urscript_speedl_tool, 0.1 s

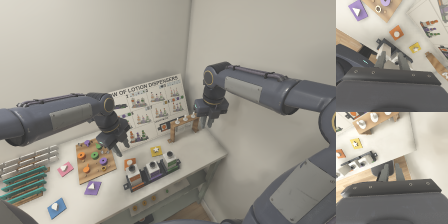R 152 467 413, 0 100 0, 99 0 17, 18. L -177 527 338, 14 99 -7, 47 -1 88, 35. Base. Camera 696, 0 69 72, 100 0 0

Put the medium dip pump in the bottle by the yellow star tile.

speedl(in_tool([0.194, -0.065, 0.074, 0.00, 0.00, 0.00]), a=5) # right
rq_move(214) # right
speedl(in_tool([0.192, -0.128, -0.043, 0.03, 0.12, -0.01]), a=5) # left
rq_move(174) # left
set_base([0.000, 0.000, 0.00])
